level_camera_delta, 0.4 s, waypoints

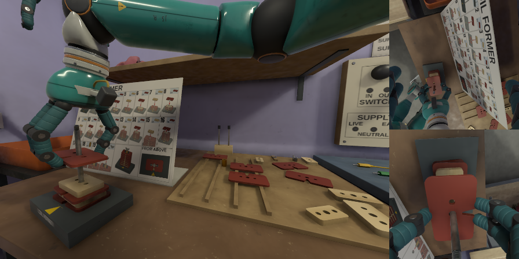R -218 67 238, -23 97 4, -44 -6 -90, 50, tips 0 -36 145, 12 31 146, -12 31 146. L -319 -219 361, 4 99 14, 59 -14 79, 126, tips 0 75 145, 12 -74 147, -12 -74 147. Base. Head -3 6. Camera 181, 0 10 100, 100 0 0

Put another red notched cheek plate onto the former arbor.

R500540500501500502485t500524493i500481495m500481495 L500500500 B500500500 E500501
